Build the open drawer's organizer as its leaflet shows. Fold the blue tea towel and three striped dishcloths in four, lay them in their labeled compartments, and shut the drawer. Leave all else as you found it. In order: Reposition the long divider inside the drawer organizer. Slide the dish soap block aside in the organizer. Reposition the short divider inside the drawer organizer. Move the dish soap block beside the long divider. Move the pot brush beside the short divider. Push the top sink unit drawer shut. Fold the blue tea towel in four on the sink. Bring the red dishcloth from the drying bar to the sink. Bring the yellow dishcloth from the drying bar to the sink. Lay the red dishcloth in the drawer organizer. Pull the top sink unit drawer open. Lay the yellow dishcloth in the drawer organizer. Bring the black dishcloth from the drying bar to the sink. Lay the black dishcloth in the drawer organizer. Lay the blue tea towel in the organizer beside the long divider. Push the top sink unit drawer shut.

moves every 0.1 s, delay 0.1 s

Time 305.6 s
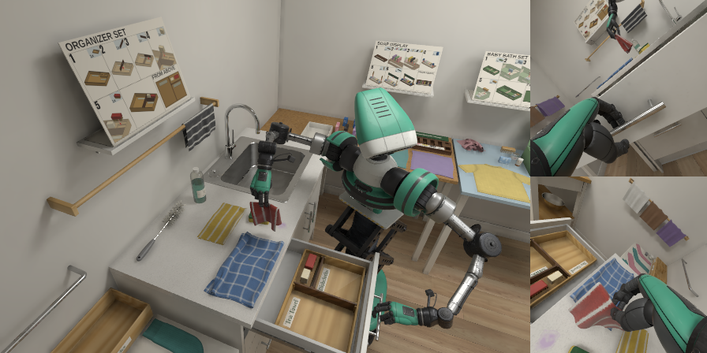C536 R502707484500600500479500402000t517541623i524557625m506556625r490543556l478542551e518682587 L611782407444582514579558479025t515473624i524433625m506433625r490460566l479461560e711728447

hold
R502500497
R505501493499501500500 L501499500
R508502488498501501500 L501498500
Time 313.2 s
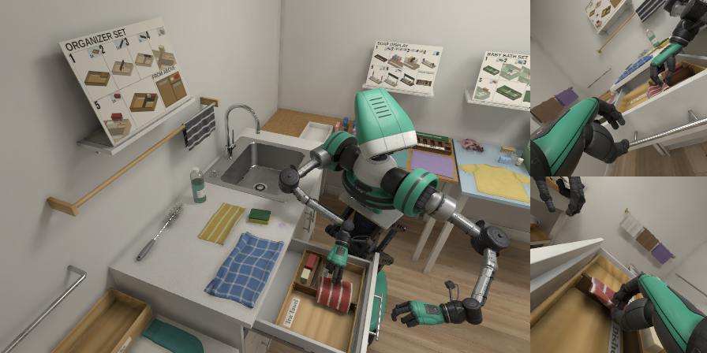C536 R577771440484590461466457416000t517541623i524557625m506556625r490543556l478542551e529715532 L619757391450586507586550488025t515473624i524433625m506433625r490460566l479461560e714720446

L500499500
hold
hold
hold
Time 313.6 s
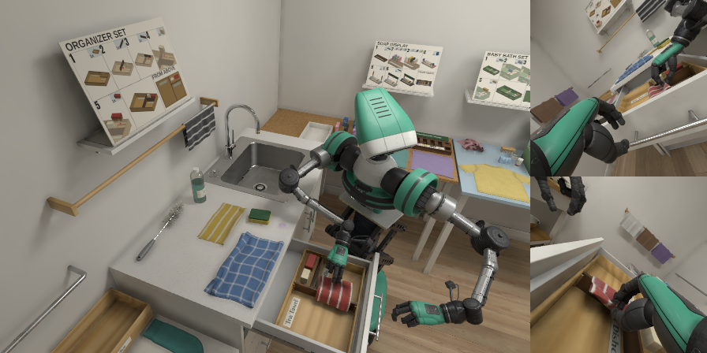C536 R577772441484591461466458416000t517541623i524557625m506556625r490543556l478542551e529715533 L619756391450586507586551488025t515473624i524433625m506433625r490460566l479461560e714720446

hold
hold
R501500501501500499500
R501501502502500499500
R502503504503500499500
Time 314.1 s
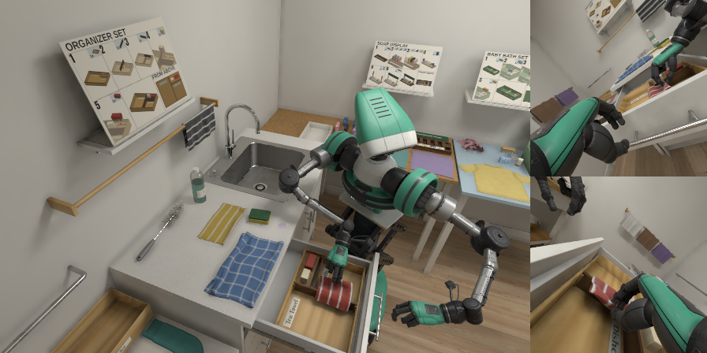C536 R578772441484591461465458416000t517541623i524557625m506556625r490543556l478542551e529715533 L619757391450586507586550488025t515473624i524433625m506433625r490460566l479461560e714720446

R502504506504500498500
R503505507506500498500
R504506508507500497500
R505507508507501497500
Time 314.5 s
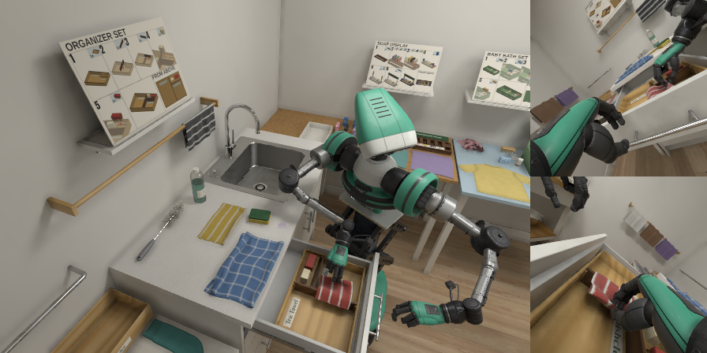C536 R579774443487594468464465413000t517541623i524557625m506556625r490543556l478542551e529715533 L619757391450586507586550488025t515473624i524433625m506433625r490460566l479461560e714720446

R504507508507501497500
R504506508507500498500e500497498
R503506509507500497500e499497499
R504506509506500497500e499499500
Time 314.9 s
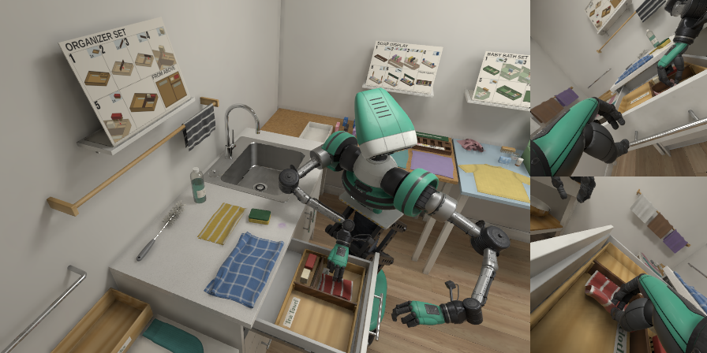C536 R581777447490597476463475411000t517541623i524557625m506556625r490543556l478542551e529715533 L619757391450586507586551488025t515473624i524433625m506433625r490460566l479461560e714720446

R503505508506500498500
R503504508506500498500
R503504508506500498500
R504504509506500498500
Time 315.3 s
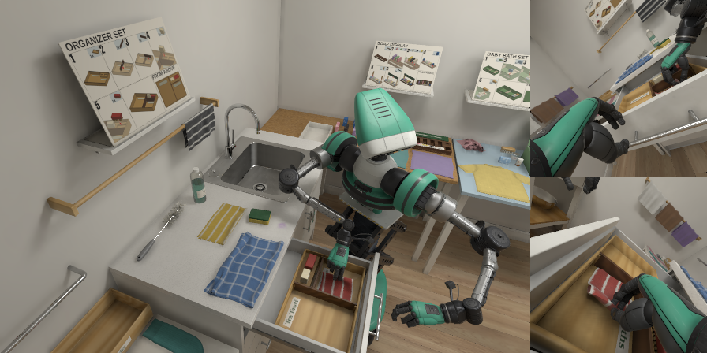C536 R582779450494599485462484409000t517541623i524557625m506556625r490543556l478542551e529715533 L619756391450586507586551488025t515473624i524433625m506433625r490460566l479461560e714720446

R503504508505500498500
R503504507504500498500
R502503506504500498500
R501501504503500499500
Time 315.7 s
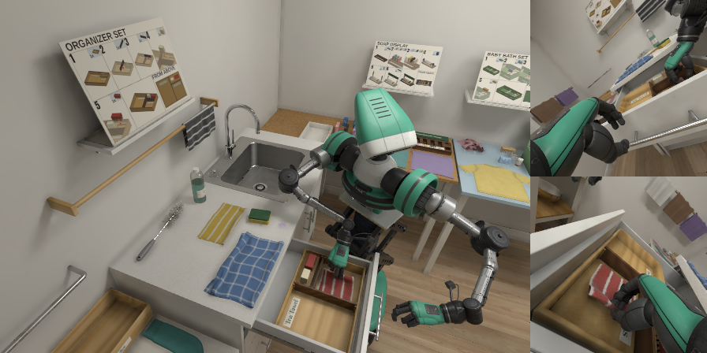C536 R584781454497600492462492408000t516541623i524556625m506556625r490543556l478542551e529716533 L619757391450586507586551488025t515473624i524433625m506433625r490460566l479461560e714720446

R501501503502500499500
hold
hold
hold
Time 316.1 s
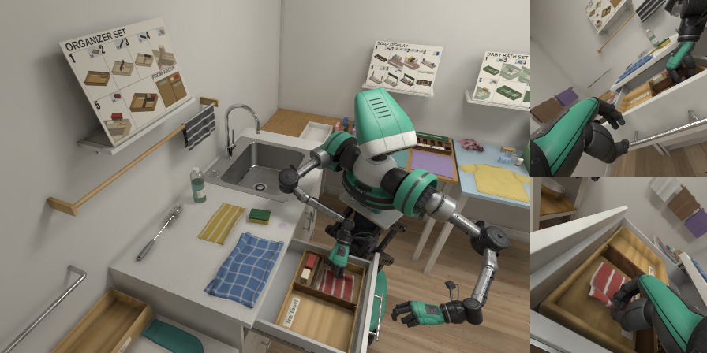C536 R584782455499600495462495408000t516541623i524556625m506556625r490543556l478542551e529716534 L619757391450586507586551488025t515473624i524433625m506433625r490460566l479461560e714720446

R500502500t500512495i498494497l500500501
R500503500t499504498i499497499m500497499r500499502l500500503
R500503500t499492501i500506500m500506500r500498507l501498507
Rt499489501i500508500m500508500r500498505l501498505
Rt499488502m500508501r500499503
